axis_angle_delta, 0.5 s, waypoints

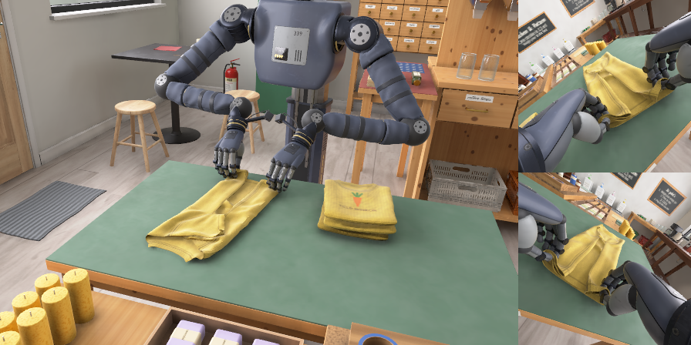R 415 -32 18, 17 17 -97, 98 8 19, 0, tips 16 48 118, 20 58 123, 4 59 122, -12 62 122, -28 64 109. L 418 104 18, 16 -17 -97, -98 10 -17, 0, tips 16 -46 118, 21 -59 123, 5 -60 123, -13 -63 121, -27 -65 109. Base. Camera 1448 556 583, -81 -40 -43, -45 89 3

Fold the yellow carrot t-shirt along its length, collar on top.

right position: 0.2 0.0 0.0; rotation: -0.06 -1.00 -0.01 2.5; thumb: 0.2 1.0 -0.3; index: 0.0 -1.1 -0.2; middle: 0.1 -0.5 0.0; ring: 0.0 -0.6 0.0; little: 0.0 -0.6 0.0
left position: 0.2 -0.1 0.0; rotation: -0.15 -0.99 -0.01 2.0; thumb: 0.2 -1.3 -0.6; index: 0.0 1.3 -0.4; middle: 0.0 0.7 -0.1; ring: 0.0 0.6 0.0; little: 0.0 0.6 0.0
base: 0.0 0.0 0.0
